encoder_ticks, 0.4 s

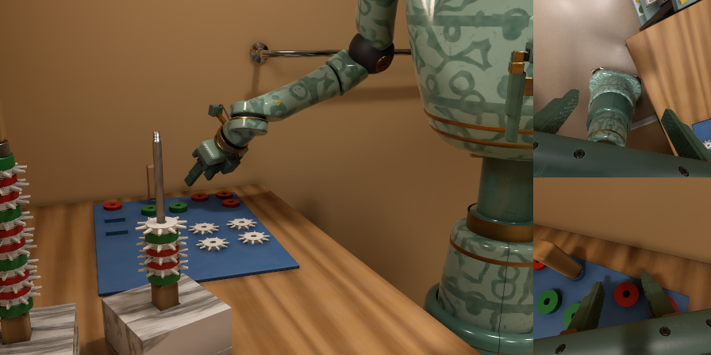R joints -41 1 49 95 148 62 67, -83 -622 60, -27 -65 -71, -93 38 1, 49. L joints 94 12 -109 106 111 -86 119, 349 4 282, 0 0 -100, -1 -100 0, 110. Torso joints 499. Base. Camera 977 -145 393, -92 -28 -28, -29 96 1
1583,2058,2605,3127,3735,2752,2810,49,3112,2183,813,3258,3316,1072,3404,110,499,0,0,2048

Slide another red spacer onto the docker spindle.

1634,2060,2608,3037,3701,2688,2855,49,3112,2183,813,3258,3316,1072,3404,110,499,0,0,2048
